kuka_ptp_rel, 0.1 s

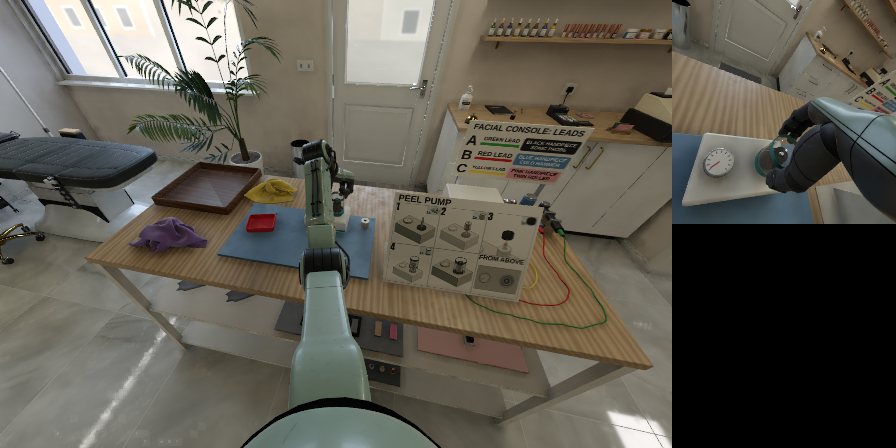R joints -7 60 58 -24 -90 38, 876 34 148, 0 2 -100, 80 -60 -1, 63, tips 19 15 149, 31 97 150, 8 96 150, -13 49 79. Torso joints 553. Camera 114 4 691, 75 3 -66, 4 -100 0

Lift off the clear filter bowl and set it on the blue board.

PTP_REL {A1 -0.56, A2 1.44, A3 -3.14, A4 -2.08, A5 -0.86, A6 4.98}
GRIP(62.9)
